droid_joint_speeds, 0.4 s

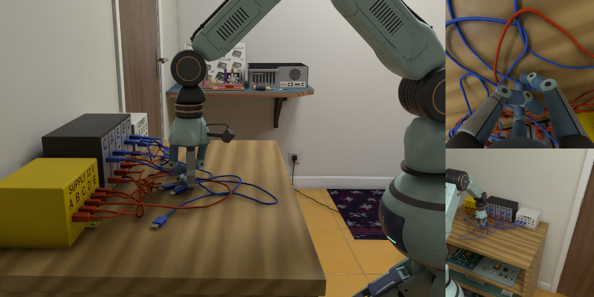R joints -6 27 96 -1 46 -33, 497 53 838, 1 1 -100, 78 62 1, 15, tips 0 28 101, 7 4 147, -9 4 147. Torso joints 185. Base. Camera 405 944 1160, 2 -96 -26, -100 -2 -1

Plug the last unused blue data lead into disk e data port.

[-0.04, -0.01, 0.02, -0.01, -0.01, 0.04, 1.00, 0.000, 0.000, 0.000, 0.000, 0.000, 0.000, 0.000, 0.000, 0.000, 0.000, 0.000, 0.000, 0.000]
